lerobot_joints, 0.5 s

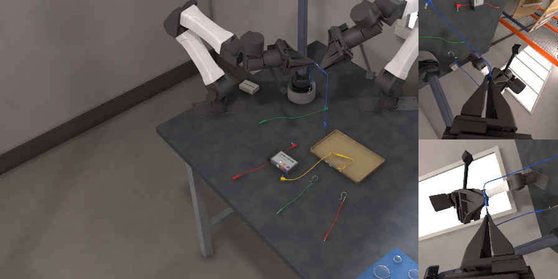R joints 50 -40 146 -10 35 -89, 168 10 275, -27 96 -6, -9 -9 -99, 4. L joints 54 -39 116 48 63 -83, 191 51 274, 5 -85 -52, 46 -44 77, 6. Camera 1558 -123 1343, -70 -11 -70, -6 99 -9
{"right_j1.pos": 50.3, "right_j2.pos": -40.1, "right_j3.pos": 145.9, "right_j4.pos": -9.9, "right_j5.pos": 34.7, "right_j6.pos": -88.7, "right_grip.pos": 5, "left_j1.pos": 54.4, "left_j2.pos": -38.6, "left_j3.pos": 116.4, "left_j4.pos": 47.7, "left_j5.pos": 62.8, "left_j6.pos": -82.6, "left_grip.pos": 8}

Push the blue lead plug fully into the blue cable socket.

{"right_j1.pos": 50.3, "right_j2.pos": -40.1, "right_j3.pos": 145.9, "right_j4.pos": -9.8, "right_j5.pos": 34.7, "right_j6.pos": -88.5, "right_grip.pos": 0, "left_j1.pos": 53.8, "left_j2.pos": -38.6, "left_j3.pos": 116.4, "left_j4.pos": 47.7, "left_j5.pos": 61.6, "left_j6.pos": -84.4, "left_grip.pos": 0}
